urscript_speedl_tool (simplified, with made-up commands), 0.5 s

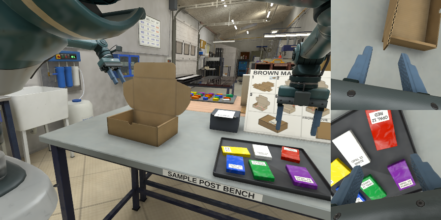R 381 186 513, 1 100 1, 84 0 -55, 74. L -224 91 915, 50 81 -31, -50 -2 -86, 42. Base. Camera 1157, 0 25 97, 100 0 0

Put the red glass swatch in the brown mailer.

right: speedl(in_tool([0.017, 0.000, 0.052, 0.01, -0.02, -0.02]), a=5)
right: rq_move(105)
left: speedl(in_tool([0.000, 0.000, 0.000, 0.00, 0.00, 0.00]), a=5)
left: rq_move(159)
set_base([0.000, 0.000, 0.000])
